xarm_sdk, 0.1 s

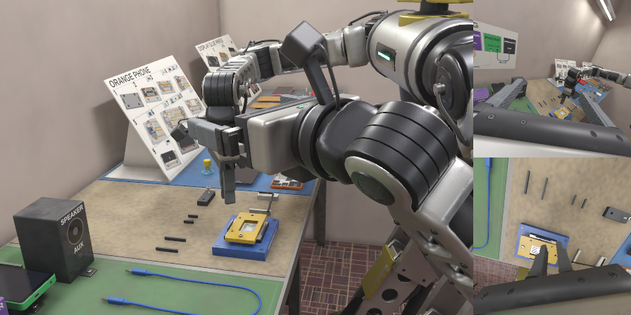R 387 -36 85, 0 0 -100, 30 -95 0, 18. L 334 289 332, 55 -83 -7, -83 -56 5, 110. Base. Camera 316 776 466, 6 -94 -35, -100 -4 -5
right.set_servo_cartesian([387.4, -36.1, 85.4, -179.8, 0.0, 17.5])
right.set_gripper_position(138)
left.set_servo_cartesian([333.9, 289.1, 332.5, 144.3, -85.1, -20.6])
left.set_gripper_position(850)
base.move(0.0, 0.0, 0.0)

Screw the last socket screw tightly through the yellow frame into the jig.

right.set_servo_cartesian([395.8, -60.7, 86.4, -179.8, 0.0, 45.0])
left.set_servo_cartesian([333.9, 289.1, 332.5, 144.5, -85.1, -20.8])
base.move(-0.1, 0.0, 0.0)
